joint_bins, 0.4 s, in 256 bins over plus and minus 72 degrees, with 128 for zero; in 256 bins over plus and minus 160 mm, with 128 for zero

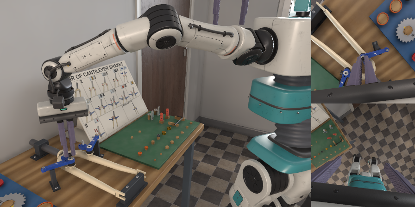R joints 150 -8 -115 61 -24 98 -120, 365 73 470, 0 0 -100, 0 -100 0, 128. L joints 43 110 -86 58 127 -66 126, 118 788 105, 0 0 -100, -9 100 0, 8. Torso joints 386. Base. Camera -550 754 513, 87 -32 -37, -34 -94 1

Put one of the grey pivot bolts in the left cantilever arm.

128 128 128 128 128 128 128 255 128 127 127 128 129 129 128 0 128 128 128 128
